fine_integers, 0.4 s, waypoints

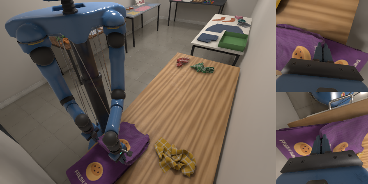R 388 -106 923, 4 11 -99, -46 88 8, 8. L 596 13 923, 16 13 -98, 49 -87 -3, 7. Base. Camera 952 -16 1798, -67 28 -68, 42 91 -4
38848,-10585,92344,-7282,29856,1450,779,59572,1316,92319,-29431,-7702,-2940,719,0,0,0

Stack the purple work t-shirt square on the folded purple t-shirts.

39123,-11127,90532,-7279,30037,2496,632,59817,881,90509,-29087,-7635,-2770,451,7,-8,-2
